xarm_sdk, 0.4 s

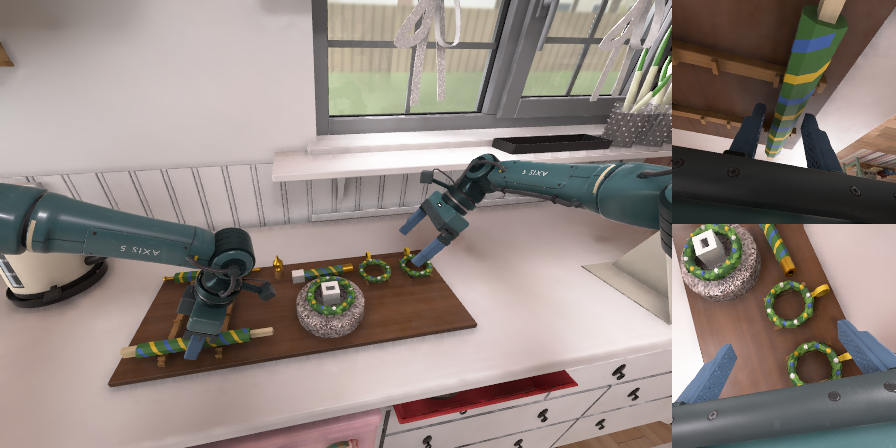R 612 -173 115, 0 59 -80, 100 1 1, 110. L 418 253 38, -8 46 -88, -99 -17 0, 40. Base. Head 0 31. Camera 119 0 462, 86 0 -51, 0 -100 0
right.set_servo_cartesian([611.5, -172.8, 114.8, 179.6, -36.5, 90.9])
right.set_gripper_position(847)
left.set_servo_cartesian([417.9, 252.7, 38.2, -179.9, 28.1, -80.0])
left.set_gripper_position(307)
base.move(0.0, 0.0, 0.0)
head.move(0.0, 30.9)

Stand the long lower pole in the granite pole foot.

right.set_servo_cartesian([611.4, -172.5, 114.9, 179.5, -36.5, 90.9])
right.set_gripper_position(850)
left.set_servo_cartesian([416.9, 255.0, 33.7, -179.8, 28.0, -80.0])
base.move(0.0, 0.1, 0.0)
head.move(0.1, 30.8)
